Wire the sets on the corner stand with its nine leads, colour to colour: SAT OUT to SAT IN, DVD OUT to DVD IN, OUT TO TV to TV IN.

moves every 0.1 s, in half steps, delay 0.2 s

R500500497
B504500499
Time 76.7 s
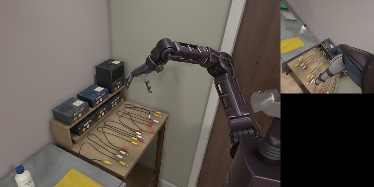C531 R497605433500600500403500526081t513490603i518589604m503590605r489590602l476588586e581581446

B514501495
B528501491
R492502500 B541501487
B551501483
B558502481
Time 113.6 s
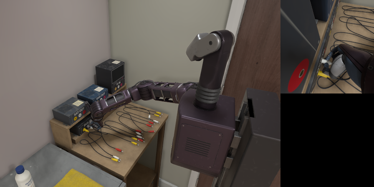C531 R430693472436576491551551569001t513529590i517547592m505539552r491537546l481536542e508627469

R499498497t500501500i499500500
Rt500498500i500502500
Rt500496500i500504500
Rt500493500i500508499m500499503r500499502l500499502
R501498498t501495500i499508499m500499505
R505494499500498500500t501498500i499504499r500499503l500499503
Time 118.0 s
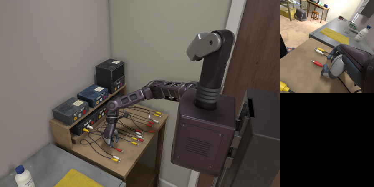C531 R468697445530594483452500412010t515524591i515556591m505536562r491533556l482532550e524631478

R522528487500498500500
R526536488500496500500
R521534489
R511528493
R505518496
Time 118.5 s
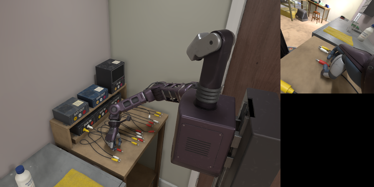C531 R472702443530594484453500412010t515524591i515556591m505536562r491533556l482532550e526633478

R501508498
hold
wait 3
Rt500504500i500495500
hold
Rt500504500i501495500
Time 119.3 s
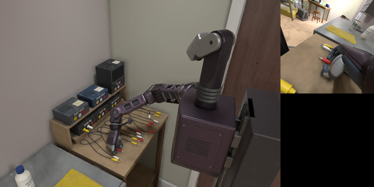C531 R473706442530594484453500412010t515524590i515556591m505536562r491533556l482532550e526635477

Ri501495500
Ri501495500
Rt500497500i500499500
Rt500503498i500496497m500500499r500500499
Rt501509495i501492494m500500497r500500497l501501498
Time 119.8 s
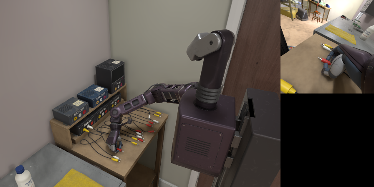C531 R473706442530594484453500412002t515527591i516549592m505536562r491533556l482532550e526635477

Rt501513493i502489493
Rt501511494m500500497r500500497
Rt502512495i502489495m500500497l501500498
R499496497r500500498
R499490497t503512494m500500497r500500498l500500498
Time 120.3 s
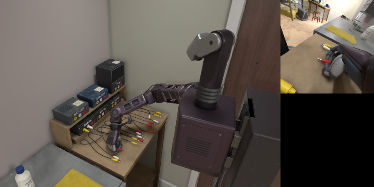C531 R473706442530594484453500412000t514529589i519547590m505536558r492534553l482533548e526635477

R498480499503504499500r500500498l500500498
R496470502505516496500
R492460509510532492500m500500498r500501498l500500498
R485456517514552485500e519456527
R478456524517574480500e520448528
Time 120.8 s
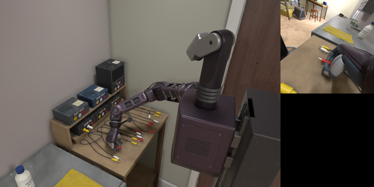C531 R472701443531594484447503416000t515529590i516547591m506536555r492533550l482533545e528633478

R475460530515592479500m500501499r500501499l500501499e526450527
R472468535510602480500e526456523
R474478536504606486500
R474486536501608491500
R475492534498608496500i502489493r500501499l500501500e528500507
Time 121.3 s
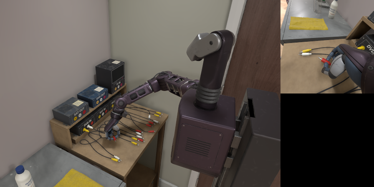C531 R466692450530591471406523474001t515529590i515547591m506537553r492535548l482534543e533621485

R475496534497610498500e524516503
R474498536497612498500
R472498535497612498500
R473500533494612499500
R473502533489614498500
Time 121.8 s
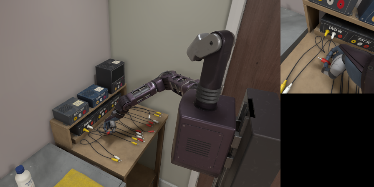C531 R459690459496589455426528561001t515529590i518547591m506537553r492536547l482535543e538621486

R473502533487610499500e458518480
R473500530487604499500e451512478
R468500530488594500500e448516474
R466506526492580502500e447518471
R462510524495560501500
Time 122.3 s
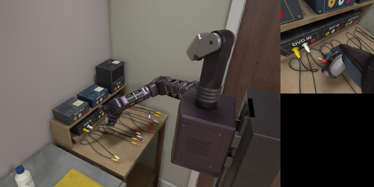C531 R450690469458585469507537593001t515529590i518547591m506537553r492536547l482535543e530627482

R463510520497540501500
R469510517500522500500
R479508511502512501500
R487504506502506501500
hold
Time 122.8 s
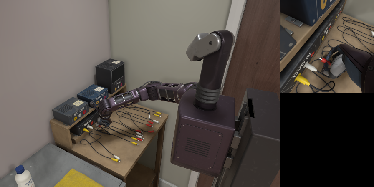C531 R441693475448584485543541581001t515529590i518547591m506537553r492536547l482535543e518631475

hold
hold
hold
R501500498500502500500
hold
R499498497500500500500
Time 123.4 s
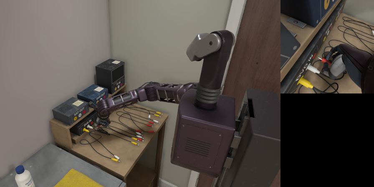C531 R440693476447584487544540580001t515529590i518547591m506537553r492536547l482535543e517631473

hold
hold
R502498497
hold
hold
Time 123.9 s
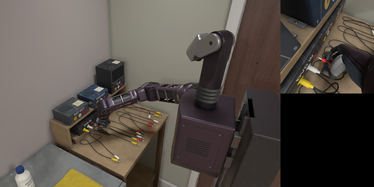C531 R439693476447584487544540580001t515529590i518547591m506537553r492536547l482535543e516631473

hold
Rt503512494i501488492
R500500500500502500500
R496502500499506497500
R490504501499510497500i502489493
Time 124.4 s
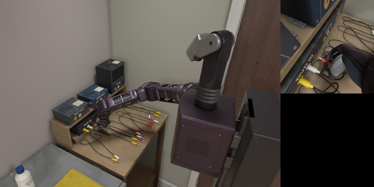C531 R440693476447584487544540580001t516529590i516547591m506537553r492536547l482535543e517631473

R487504502499510497500
R489502503498508499500
R490500501
R495498501
hold
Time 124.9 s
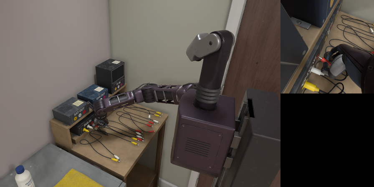C531 R437695477448585489551541576001t517529590i517547591m506537553r492536547l482535543e513632470

R496498500
hold
hold
hold
R505498496
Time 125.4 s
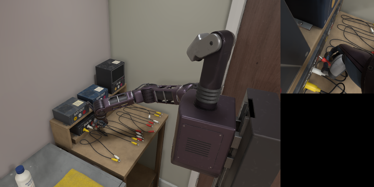C531 R437695477448585490551541576001t516529590i517547591m506537553r492536547l482535543e512632470

R511498493
R511500493
hold
hold
hold
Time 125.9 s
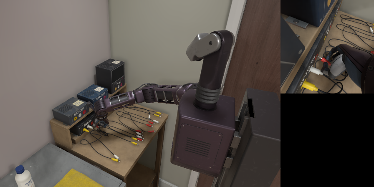C531 R438695476448585490551541576001t517529590i517547591m506537553r492536547l482535543e514632471

hold
hold
hold
hold
hold
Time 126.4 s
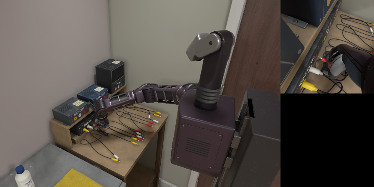C531 R438695476448585490551541576001t517529590i517547591m506537553r492536547l482535543e514632471

R499498497501494498500
R499498497501488498500
R498498499499486497500
R499496502498486499500
R497496501498490499500
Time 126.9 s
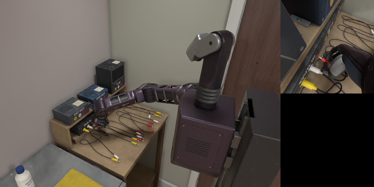C531 R438695476449585487547540579001t517529590i517547591m506537553r492536547l482535543e514632471

R495498501
R495498501
R496498500
hold
R498498499
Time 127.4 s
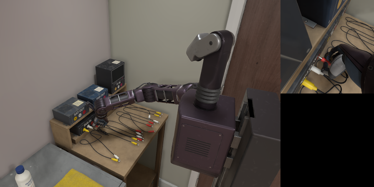C531 R437694477451586483543540581001t517529590i517547591m506537553r492536547l482535543e514632471

hold
hold
Rt501512495i501488492
hold
hold
hold
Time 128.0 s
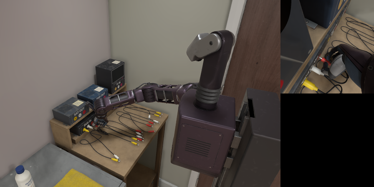C531 R437694477451585483543541581001t517529590i517547591m506537553r492536547l482535543e513632471

hold
R501500498
hold
R501498498502502504500
R501498498503504507500
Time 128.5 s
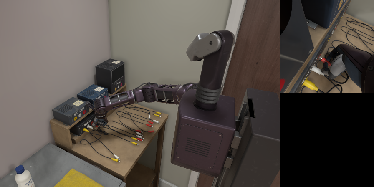C531 R436694477451585483543540581001t516529590i516547591m506537553r492536547l482535543e513632471

R500496500504504509500
R500494500506506510500
R499494502506506510500
R499496502506506510500
hold
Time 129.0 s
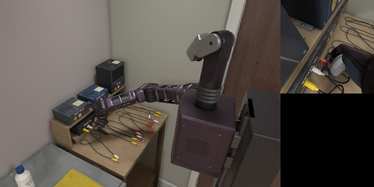C531 R436694477444582488543541580001t516529590i516547591m506537553r492536547l482535543e515632472

hold
R496496500500502500500
R495496501501504498500t502518489i504483487
R490496501501504498500t503522485i505480483e485492494
R486496503500504500500t504524484i506478482
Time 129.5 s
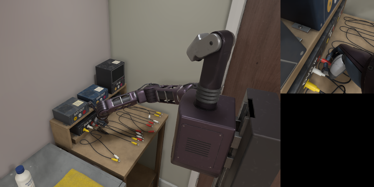C531 R436693478442581491544541580001t515529590i515547591m506537553r492536547l482535543e516633472

R485496505500506500500
R486496503500508500500i506478481
R484496504500508500500
R483496506500506500500
hold
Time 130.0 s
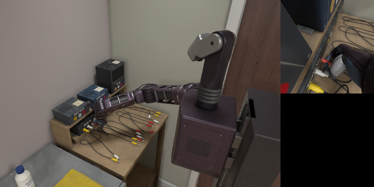C531 R435693479442581494549540577000t514530590i515547592m506537553r492536547l482535543e513632470

R486498503501502503500
hold
R493498500500500500500
hold
hold
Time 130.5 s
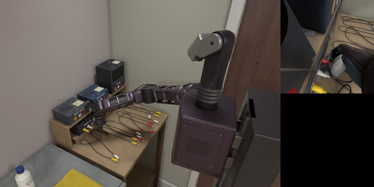C531 R434693479441581496551541576000t513530590i515547592m506537553r492536547l482535543e511632469

R487498502
R485498502
hold
hold
R497500498
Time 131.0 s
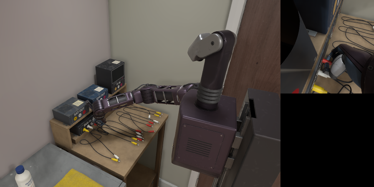C531 R433693479442581496551540576000t513530590i515548592m506537553r492536547l482535543e511632468

R507500497
R507500497
R505500496
hold
hold
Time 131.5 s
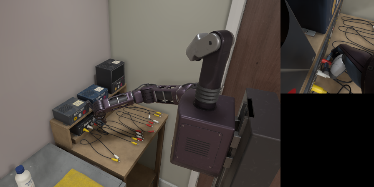C531 R434693479442581496551540576000t514530590i515547592m506537553r492536547l482535543e512632470

R502500497t504518489i504482486
R501500498t501507497i501493496
Rt500499500i500501500
Rt500497500i500503500
Rt500495500i499505500
Rt500493501i499508500m500499504r500500501l501498502
R504494498500498500500t500495500m500499506r500498505l500499502
R509488496500494500500t500499500i500503500m500499507r500499504l500499504
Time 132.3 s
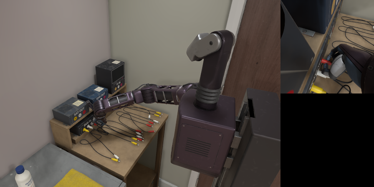C531 R434693479442581496551540576005t514526590i515550592m506537553r492536547l482535543e512632469

R522478494502488501500m500500505
R534474494502480501500t500502500m500500503r500500502
R547474488501462498500l500500501
R556478484504446498500m500500501r500500502l500500501e571474549
R558486481507428497500l500500501e576470548
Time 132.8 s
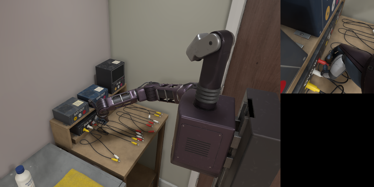C531 R438690479442581491544540580011t514523591i515556592m506536561r492535552l482534547e517631474

R557494478509414496500r500500502l500500501e576472541
R554502476512404496500e571474533
R548506478514400497500l501499502e562474525
R546508478512398500500r500499501e553474520
R546508478511398502500e545476515
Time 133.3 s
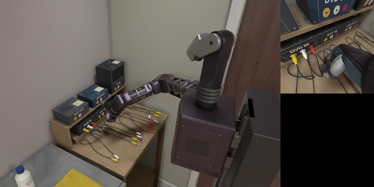C531 R453687473460584464485533593010t514524591i515556592m506536562r492534555l481534549e536624485

R546508478509400501500e531474511
R544506477507402500500
R541504478504404500500
R541502478504406500500
R543502474503404502500
